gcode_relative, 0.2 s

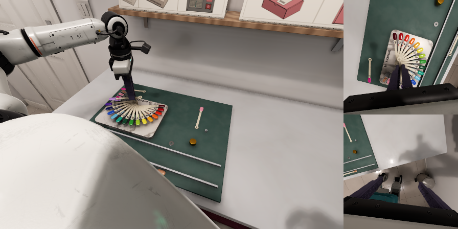R 325 -152 301, 0 0 -100, 0 -100 0, 128. L 370 509 105, 0 0 -100, -66 -75 0, 8. Base. Camera 128 55 502, 50 48 -72, 69 -73 0

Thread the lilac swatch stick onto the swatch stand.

T2 G91 G1 X-4.5 Y23.6 Z0.3 A-0.3 B0.3 C-4.2 S0.0
